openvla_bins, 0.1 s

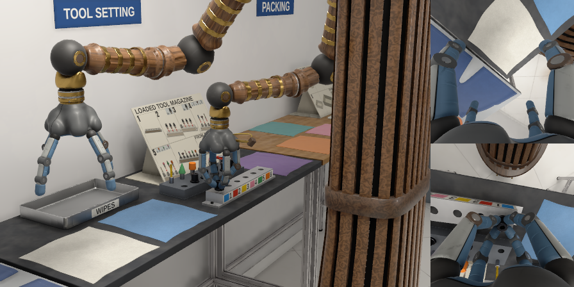R 13 124 1910, 0 97 24, -93 9 -36, 16, tips 0 -18 178, 18 0 178, 1 18 177, -18 0 177. L -332 78 1418, 1 97 24, 55 -20 81, 195, tips 0 110 179, 110 0 179, 0 -110 179, -110 0 179. Base. Camera 648, 0 -97 -24

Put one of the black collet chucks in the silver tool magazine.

128 129 128 128 128 128 2 128 128 128 128 128 128 128 128 128 128 128 128 128 128 128 128 128 128 255 128 128 128 128 128 128 128 128 128 128 128 128 128 128 128
